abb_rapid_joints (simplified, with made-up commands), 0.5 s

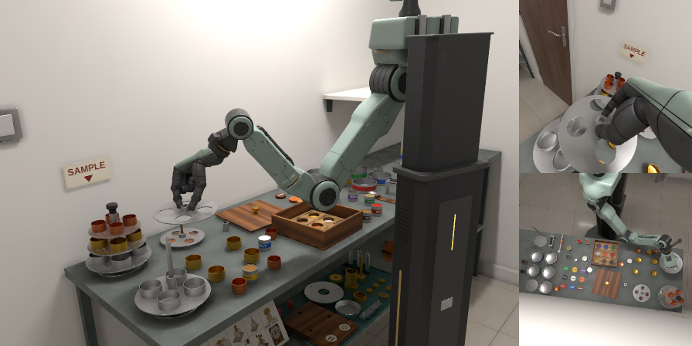R joints -87 35 106 -16 -100 49, 148 666 248, -22 30 -93, 80 59 0, 10, tips 20 35 148, 21 75 150, 9 54 76, -14 52 67. Torso joints 634. Camera -949 967 657, 86 -42 -28, -44 -89 -4
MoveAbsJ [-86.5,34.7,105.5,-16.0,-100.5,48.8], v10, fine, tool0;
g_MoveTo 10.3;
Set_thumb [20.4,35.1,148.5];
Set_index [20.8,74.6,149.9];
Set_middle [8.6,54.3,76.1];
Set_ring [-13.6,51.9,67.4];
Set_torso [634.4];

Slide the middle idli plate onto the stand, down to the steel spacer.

MoveAbsJ [-94.0,40.6,89.1,-21.2,-92.1,58.9], v300, fine, tool0;
g_MoveTo 0.0;
Set_thumb [21.8,45.9,146.0];
Set_index [22.0,63.6,146.7];
Set_middle [8.5,54.5,76.2];
Set_ring [-13.6,51.9,68.1];
